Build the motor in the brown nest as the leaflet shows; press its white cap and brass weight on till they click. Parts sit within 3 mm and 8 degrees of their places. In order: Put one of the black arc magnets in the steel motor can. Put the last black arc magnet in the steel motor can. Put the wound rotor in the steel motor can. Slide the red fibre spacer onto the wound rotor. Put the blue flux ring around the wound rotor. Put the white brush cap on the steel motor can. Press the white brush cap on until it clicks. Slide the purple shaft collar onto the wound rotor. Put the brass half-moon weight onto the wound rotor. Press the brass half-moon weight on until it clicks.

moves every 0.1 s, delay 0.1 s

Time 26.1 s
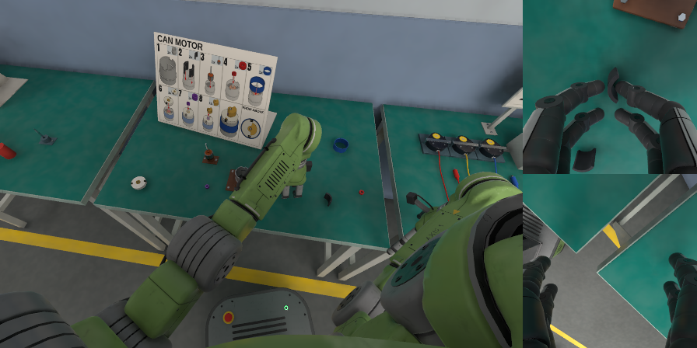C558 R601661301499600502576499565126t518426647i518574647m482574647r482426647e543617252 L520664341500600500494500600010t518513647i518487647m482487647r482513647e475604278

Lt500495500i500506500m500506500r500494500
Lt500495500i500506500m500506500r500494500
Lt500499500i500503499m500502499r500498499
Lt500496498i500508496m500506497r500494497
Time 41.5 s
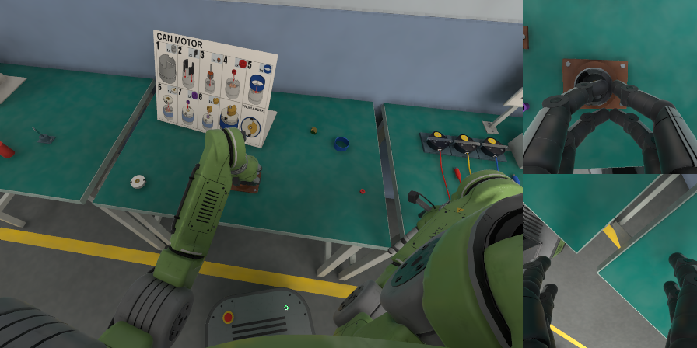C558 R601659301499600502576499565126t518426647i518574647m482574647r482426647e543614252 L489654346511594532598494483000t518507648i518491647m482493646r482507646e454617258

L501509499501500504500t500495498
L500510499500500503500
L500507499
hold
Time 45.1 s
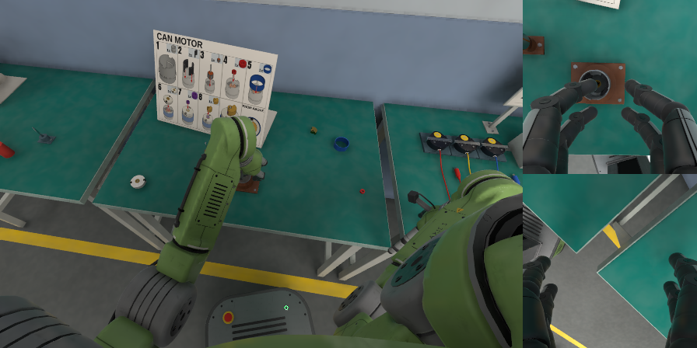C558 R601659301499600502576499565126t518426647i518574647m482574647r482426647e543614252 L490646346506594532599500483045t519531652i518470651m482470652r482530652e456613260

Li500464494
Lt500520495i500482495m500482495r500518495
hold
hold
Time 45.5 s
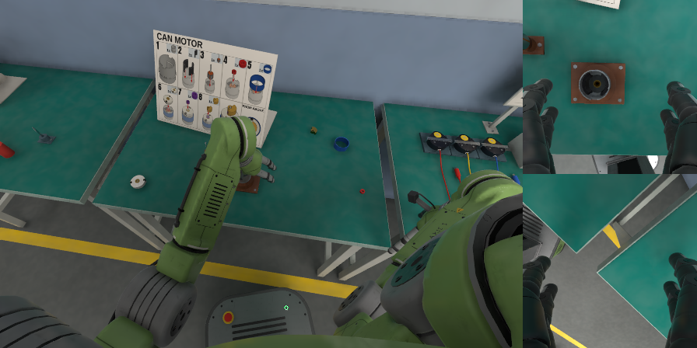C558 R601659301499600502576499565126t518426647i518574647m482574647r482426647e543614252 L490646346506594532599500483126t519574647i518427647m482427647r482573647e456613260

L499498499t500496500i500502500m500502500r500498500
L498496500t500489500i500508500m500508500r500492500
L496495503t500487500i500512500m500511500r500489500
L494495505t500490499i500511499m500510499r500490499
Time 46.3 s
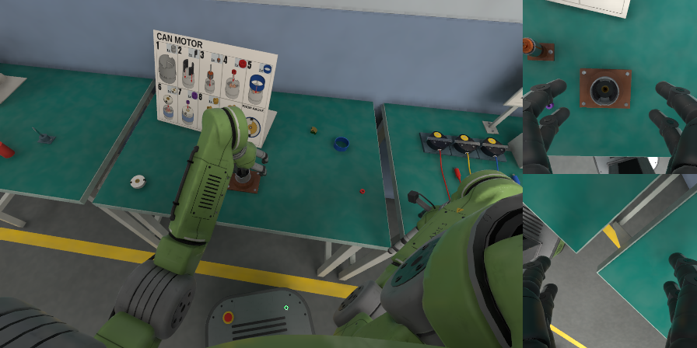C558 R601659301499600502576499565126t518426647i518574647m482574647r482426647e543614252 L486643350507594532599499484096t519557647i518446647m482445647r482555647e456611262

L483494515501499500500t500493500i500512495m500511498r500489498
L482494516501498500500t500492500i500512489m500511492r500489492
L482494517501498500500t500492500i500513485m500512487r500488487
L482494517501498500500t500491496i500511488m500512486r500488486
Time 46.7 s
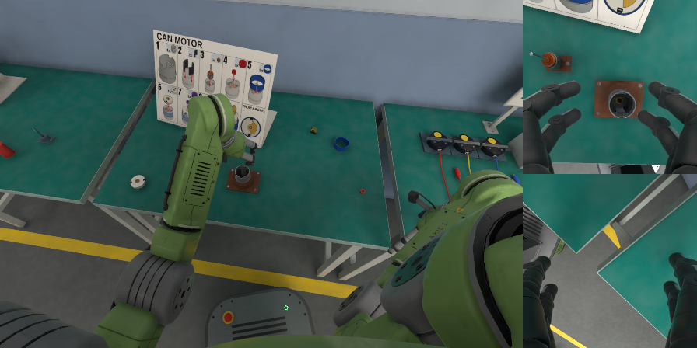C558 R601659301499600502576499565126t518426647i518574647m482574647r482426647e543614252 L479640357506594533599498486070t519549647i518463639m482460642r482540642e455610266

L481495517501498500500t500491493i500511494m500511491r500489491
L481495517501498500500t500491489i500510498m500511496r500489496
L481495517t500488488i500505500m500509499r500491499
L481496517501498501500t500489491i500504500r500495500
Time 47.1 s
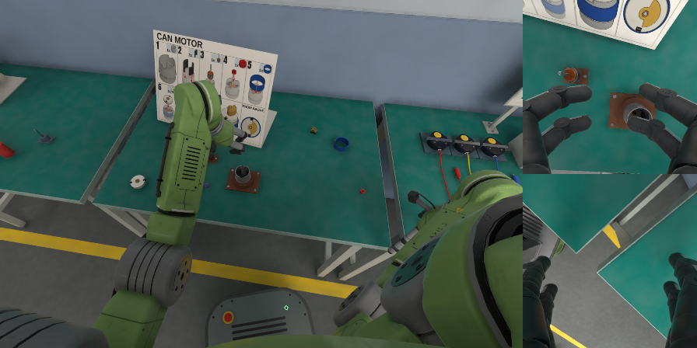C558 R601659301499600502576499565126t518426647i518574647m482574647r482426647e543614252 L472639364506594534599498489045t519536638i518476631m482474631r482526631e454608272

L481497517501498501500t500492495i500502500r500497500
L481497517501498501500t500494498
L482498516t500495500
L484499514501498500500t500496500
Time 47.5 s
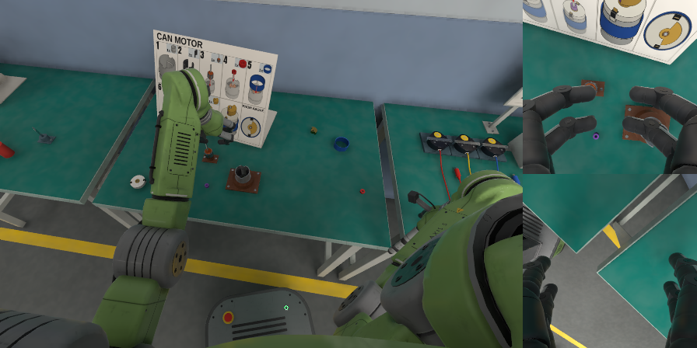C558 R601659301499600502576499565126t518426647i518574647m482574647r482426647e543614252 L464638372504594535600499491031t519525631i518478630m482478631r482522631e452606278

L486500512t500495499i500504498m500504498r500496498
L488502510t500498500i500501500m500501500r500499500
L490503508501499501500t500499499i500502499m500502499r500497499
L493503506t500500501i500498501m500498501r500502501
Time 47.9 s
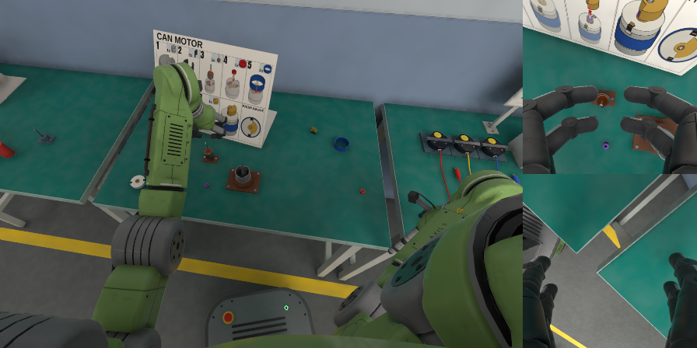C558 R601659301499600502576499565126t518426647i518574647m482574647r482426647e543614252 L459638377503594535600499493025t519521630i518480630m482480630r482520630e451605282

L496503503
L498503501
L498501500r500501500
hold
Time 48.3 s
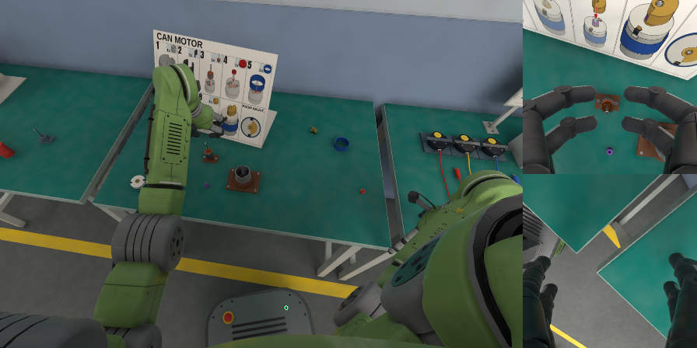C558 R601659301499600502576499565126t518426647i518574647m482574647r482426647e543614252 L457640379502593536600500493026t519521631i518479630m482479631r482521631e450606283

hold
hold
L499507499
L499514500
L498518500
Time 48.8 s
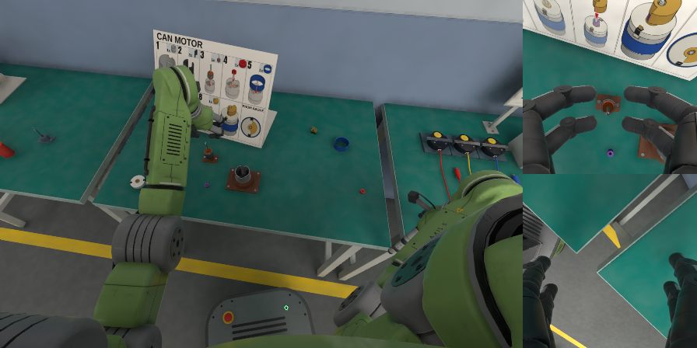C558 R601659301499600502576499565126t518426647i518574647m482574647r482426647e543614252 L457642379502593536600500493026t519521631i518479630m482479631r482521631e450606283

L499516500
L499516499
L500514499
L500513499
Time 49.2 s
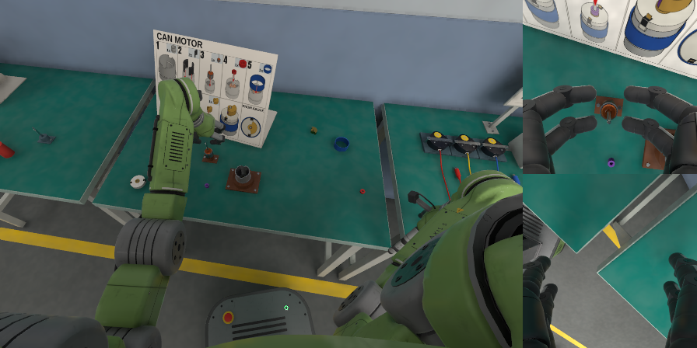C558 R601659301499600502576499565126t518426647i518574647m482574647r482426647e543614252 L456649379502593536600500493026t519521631i518479630m482479631r482521631e450609282

L500511499
L499506499
hold
hold
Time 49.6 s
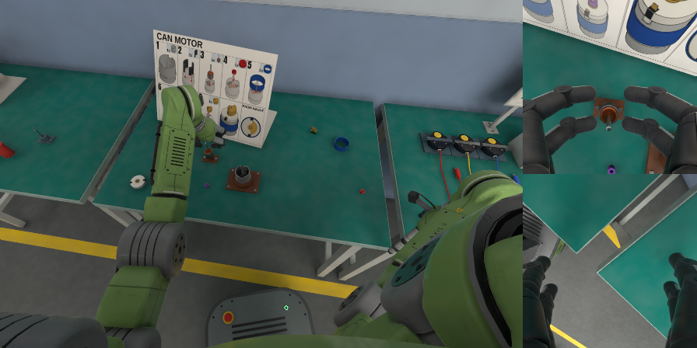C558 R601659301499600502576499565126t518426647i518574647m482574647r482426647e543614252 L456653379502593536600500493026t519521631i518479630m482479631r482521631e450611282

Lt500497499i500503500m500503500r500497500
Lt500495499i500505500m500505500r500495500
Lm500505500r500495500
Lt500497500i500505500m500505500r500495500
Lt500498500i500505500m500505500r500495500
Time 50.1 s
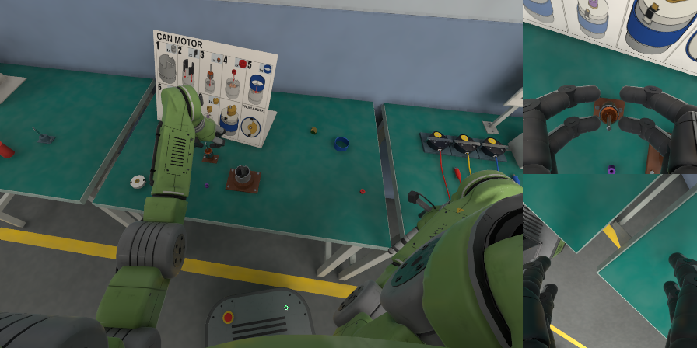C558 R601659301499600502576499565126t518426647i518574647m482574647r482426647e543614252 L456653379502593536600500493017t519516630i518483630m482483631r482517631e450611281

Lt500498500i500505500m500505500r500495500
Lt500497500i500505500m500505500r500495500
Lt500497500i500505500m500505500r500495500
Lt500496500i500505500m500505500r500495500
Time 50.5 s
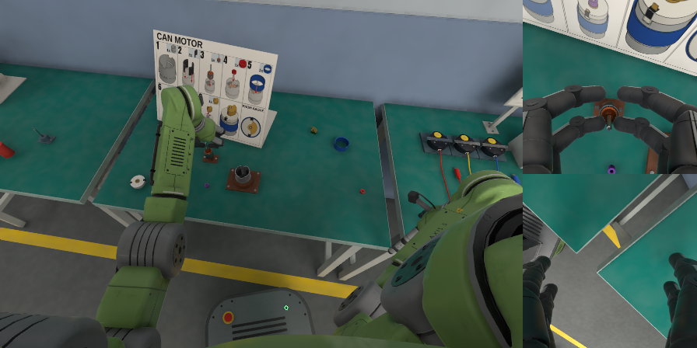C558 R601659301499600502576499565126t518426647i518574647m482574647r482426647e543614252 L456653379502593536600500493009t519514630i518489630m482489631r482511631e450611281

Lt500496500i500505500m500505500r500495500
Lt500496500i500505500m500500499r500499500
Lt500496500m500500499r500500499
Lt500496500
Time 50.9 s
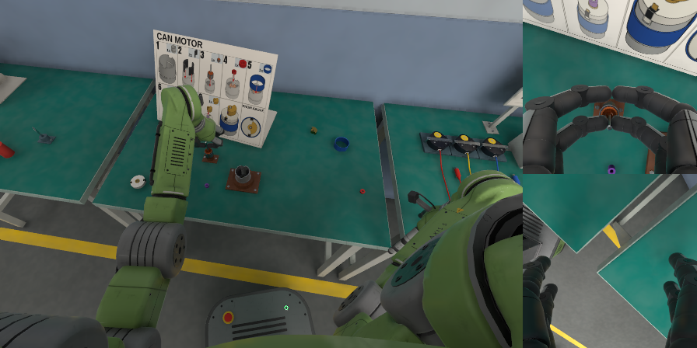C558 R601659301499600502576499565126t518426647i518574647m482574647r482426647e543614252 L456653379502593536600500493000t519509631i518494631m482490631r482509631e450611281

Lt500495500
Lt500499499i500504498m500504498r500496498
Lt500500498
Lt500499498i500505497m500505498r500494498
hold
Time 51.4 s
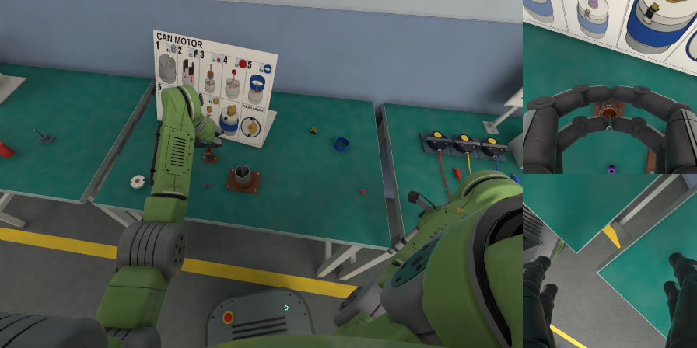C558 R601659301499600502576499565126t518426647i518574647m482574647r482426647e543614252 L456653379502593536600500493000t519508631i518495631m482491630r482509630e450611281

L500495499i500504498
L500491499
L500488499
L499486499r500496498
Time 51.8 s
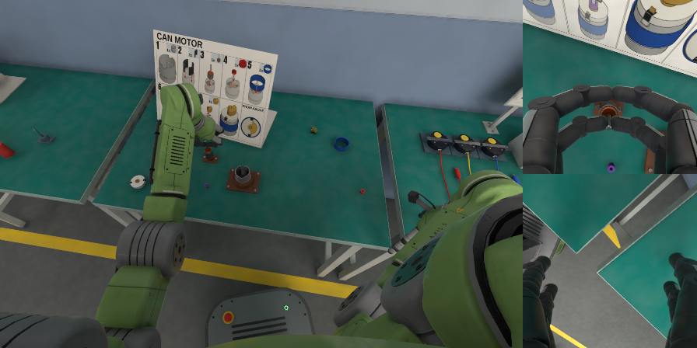C558 R601659301499600502576499565126t518426647i518574647m482574647r482426647e543614252 L457651379502593536600500493000t519508631i518495631m482491631r482508631e450611281

L500484499t500498499i500503498
L502483497
L506480494499501500500
L511477491499503500500t500499499
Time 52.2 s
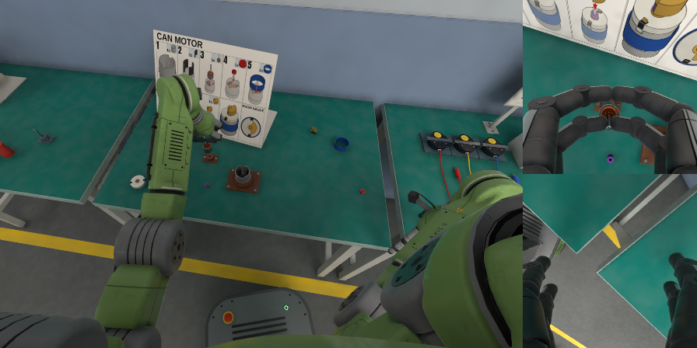C558 R601659301499600502576499565126t518426647i518574647m482574647r482426647e543614252 L457645378502593536600500493000t519508631i518495631m482491631r482508631e450609282

L520477485500505500500
L528479478500507500500
L535482472500508500500
L540486470499509500500
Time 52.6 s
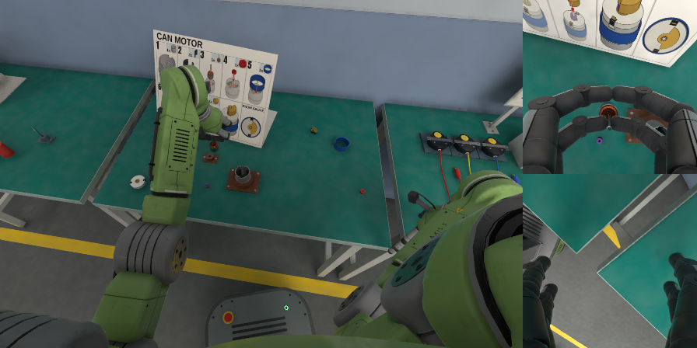C558 R601659301499600502576499565126t518426647i518574647m482574647r482426647e543614252 L466636372505593536599500485000t519508631i518496630m482491631r482508631e452606279

L539492471499510499500
L535497474499509499500
L528502478499507500500
L522504482500505500500i500502498
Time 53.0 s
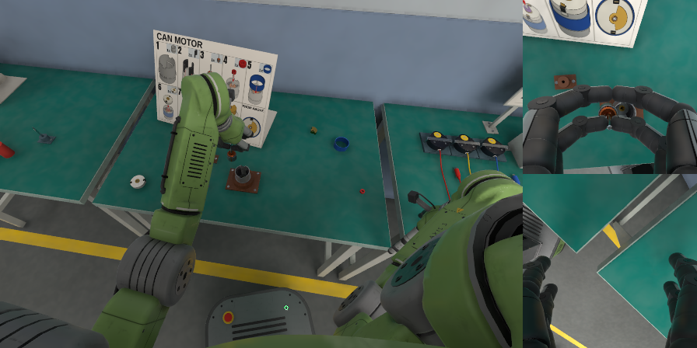C558 R601659301499600502576499565126t518426647i518574647m482574647r482426647e543614252 L481633360510593535596500473000t519508631i518496630m482491631r482508631e456606272

L513507488500504500500
L507507493
L503504497
hold
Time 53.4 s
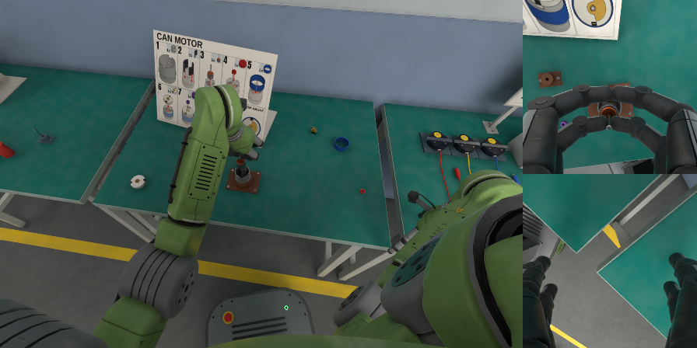C558 R601659301499600502576499565126t518426647i518574647m482574647r482426647e543614252 L487636356511593534595500469000t519508630i518495630m482491631r482508631e457608268

hold
hold
hold
hold
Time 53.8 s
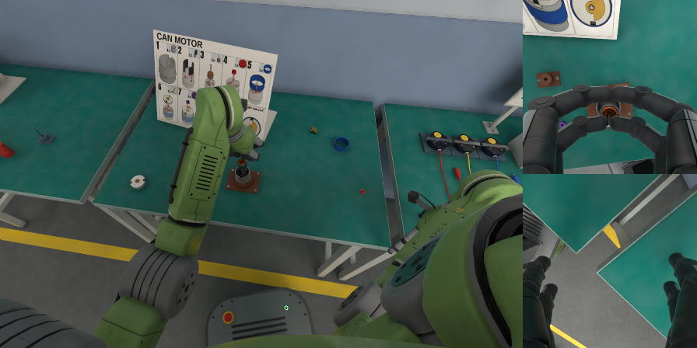C558 R601659301499600502576499565126t518426647i518574647m482574647r482426647e543614252 L487636356511593534595500469000t519508630i518495630m482491631r482508631e457608268

hold
hold
hold
hold
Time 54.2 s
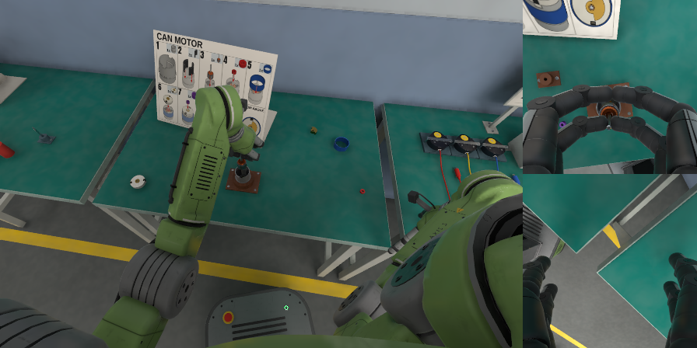C558 R601659301499600502576499565126t518426647i518574647m482574647r482426647e543614252 L487636356511593534595500469000t519508630i518495630m482491631r482508631e457608268

hold
hold
hold
hold
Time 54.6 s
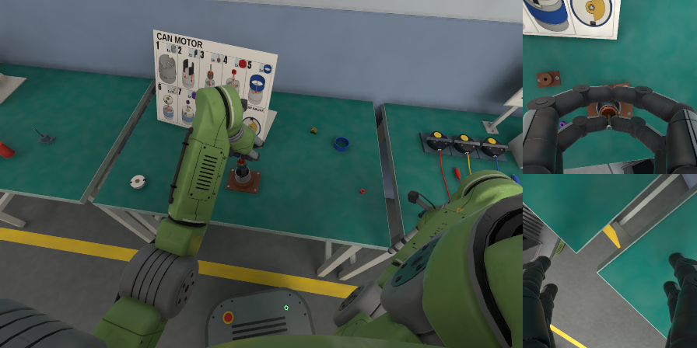C558 R601659301499600502576499565126t518426647i518574647m482574647r482426647e543614252 L487636356511593534595500469000t519508630i518495630m482491631r482508631e457608268

hold
hold
L499500499
L499505498
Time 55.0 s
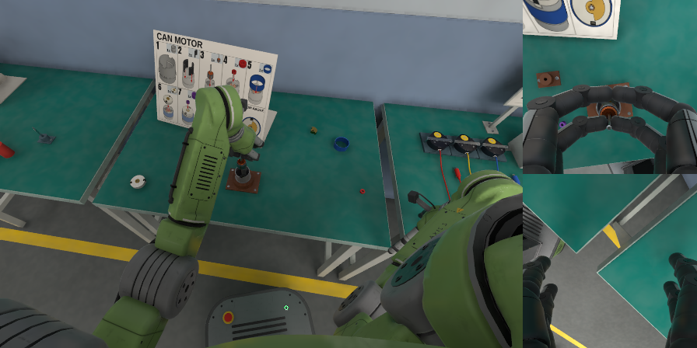C558 R601659301499600502576499565126t518426647i518574647m482574647r482426647e543614252 L487636356511593534595500469000t519508630i518495630m482491631r482508631e457608268

L499511498
L500516498
L500518499
L499517499500501500500
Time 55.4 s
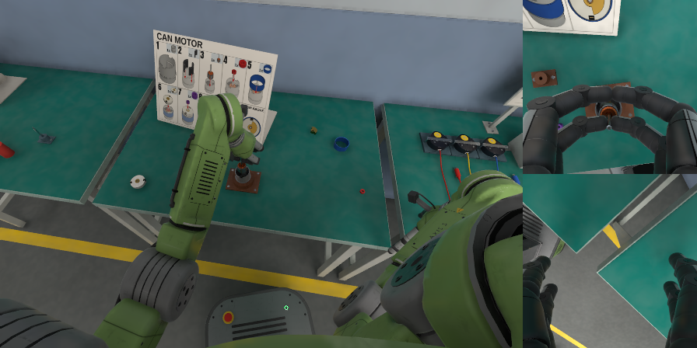C558 R601659301499600502576499565126t518426647i518574647m482574647r482426647e543614252 L487641356511593534595500469000t519508630i518495630m482491631r482508631e457610267

L499513499
L499510499
L500510499
L500509499
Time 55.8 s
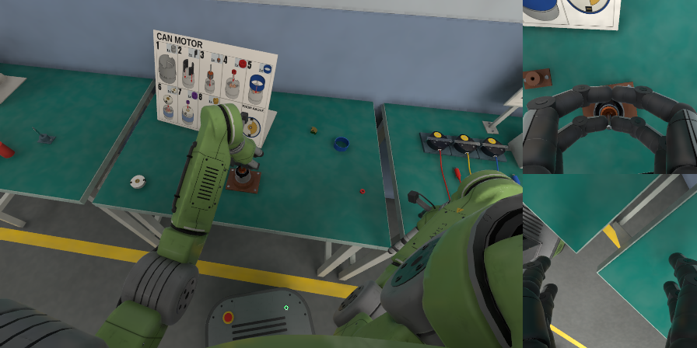C558 R601659301499600502576499565126t518426647i518574647m482574647r482426647e543614252 L487647356511593534595500468000t519508630i518495630m482491631r482508631e456613266

L500509499
L499509499
L499508498
L499504499
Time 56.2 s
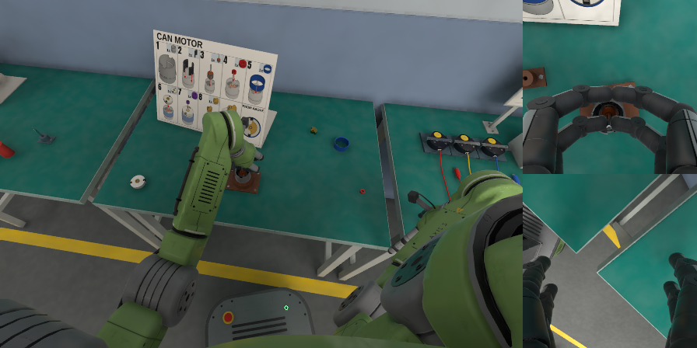C558 R601659301499600502576499565126t518426647i518574647m482574647r482426647e543614252 L487651356511593534595500468000t519508630i518495630m482491631r482508631e456615265

hold
L500499499
hold
hold
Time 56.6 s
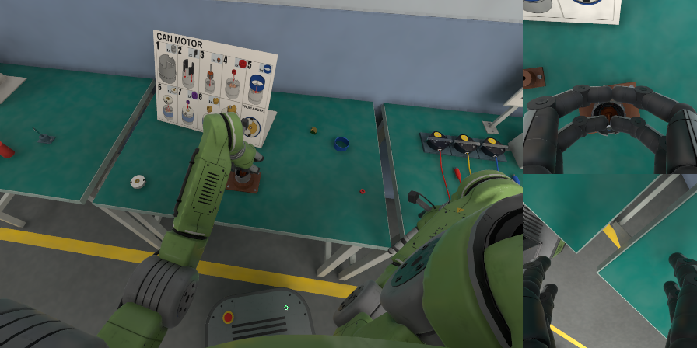C558 R601659301499600502576499565126t518426647i518574647m482574647r482426647e543614252 L487652356511593534595500468000t519508630i518495630m482491631r482508631e456615265

hold
Lt500500499i500501499m500503498r500497498
Lt500505500i500494500m500498499r500502499
Lt500510501i500487500m500493499r500508499
Lt500511501i500486501m500491500r500510500
Lt500507500
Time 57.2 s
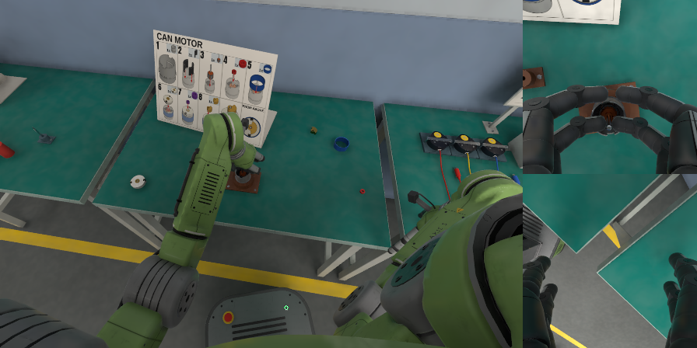C558 R601659301499600502576499565126t518426647i518574647m482574647r482426647e543614252 L487652356511593534595500468011t519515631i518488630m482487630r482512630e456615265

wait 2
Lt500499500
Li500501500
hold
L499496499
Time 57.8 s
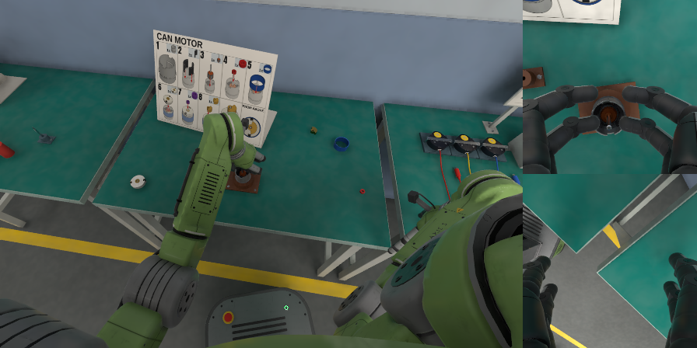C558 R601659301499600502576499565126t518426647i518574647m482574647r482426647e543614252 L487652356511593534595500468022t519519631i518481631m482482631r482518631e456615265

L499490499
L503483498t500502500i500497500m500497500r500503500
L509479498500501500500
L521480497500504500500i500498500
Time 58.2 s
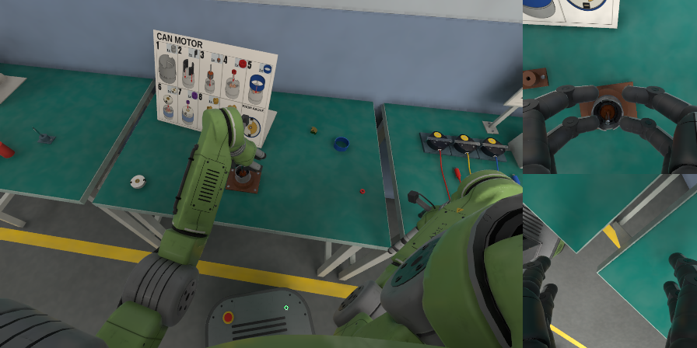C558 R601659301499600502576499565126t518426647i518574647m482574647r482426647e543614252 L488647356512593534595500468023t519520631i518480631m482480631r482520631e456614266

L537485495499507499500
L550491493499509499500
L556495492500510499500
L558498492501511499500
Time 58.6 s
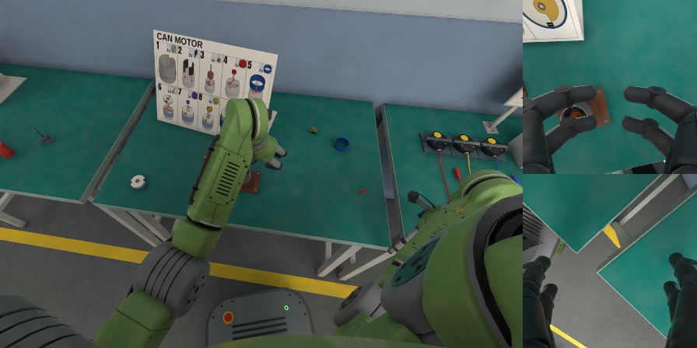C558 R601659301500600502576499565126t518426647i518574647m482574647r482426647e543614252 L504642354515594531591499458026t519521631i518479631m482479631r482521631e461611269

L558501491501511498500
L558503491501511498500
L558504492501511498500
L559505492501511498500
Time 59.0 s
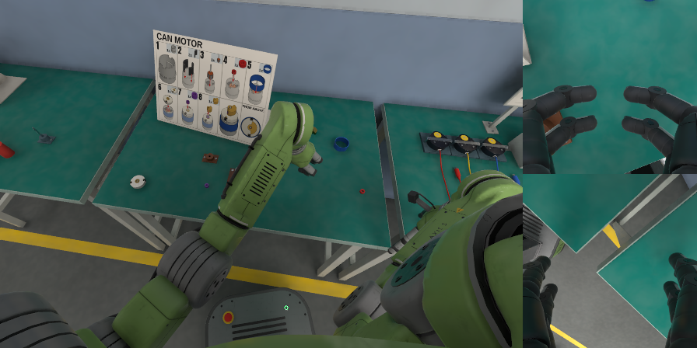C558 R601659301500600502576499565126t518426647i518574647m482574647r482426647e543614252 L528643351521593529583499445026t519521631i518479631m482479631r482521631e470609273

L558507492501510498500
L557508491501510499500
L557510492501510499500
L557512492501511499500
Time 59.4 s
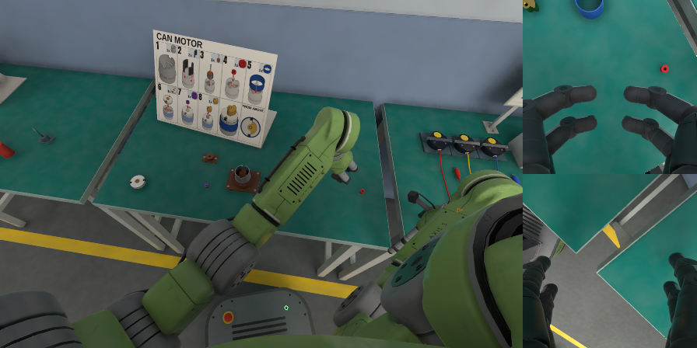C558 R601660301500600502576499565126t518426647i518574647m482574647r482426647e543614252 L553646347525593526575499433026t519521631i518479631m482479631r482521631e482606277

L556515492501510499500
L552517493501510499500
L546521494501508499500
L534521495501506499500
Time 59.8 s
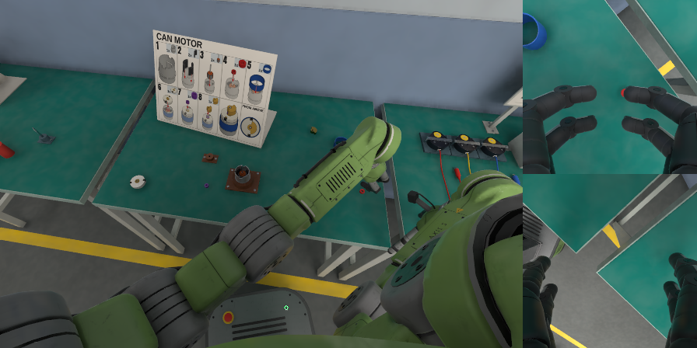C558 R601660301500600502576499565126t518426647i518574647m482574647r482426647e543614252 L575653344528593523564500423026t519521631i518479631m482479631r482521631e496601281

L519518496501504499500
L507512499
L501506499
hold
